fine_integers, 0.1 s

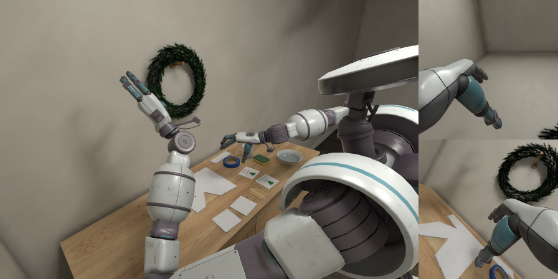R 644 -164 223, 50 18 -85, 76 37 53, 113, tips 22 -9 153, 29 125 155, 6 126 155. L 734 228 636, 91 -18 37, 17 -65 -74, 116, tips 22 10 153, 30 -126 155, 6 -127 155. Camera -5 591 805, 66 -60 -44, -70 -71 -7
64368,-16354,22311,14634,23072,6247,11350,2174,-881,15334,2937,12462,15518,566,12555,15466,73440,22848,63585,-12664,7944,-20606,11610,2178,1019,15295,2995,-12606,15477,557,-12656,15492

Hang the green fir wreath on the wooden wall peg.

done
